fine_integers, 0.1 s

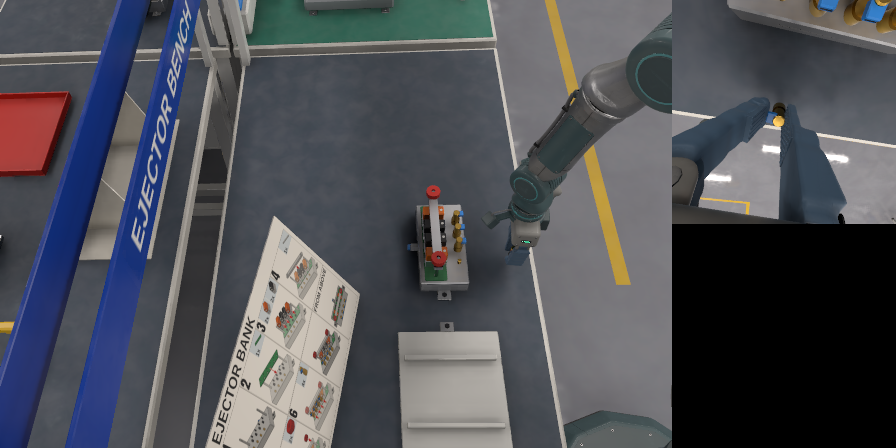R 452 -297 50, 1 -1 -100, 6 -100 1, 19. Base. Camera 623 457 1227, 15 -54 -83, -98 -18 -6
45211,-29727,4993,31324,905,108,1926,0,0,0

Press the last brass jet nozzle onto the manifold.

47130,-28922,8879,30901,5814,-18,955,-27,19,0
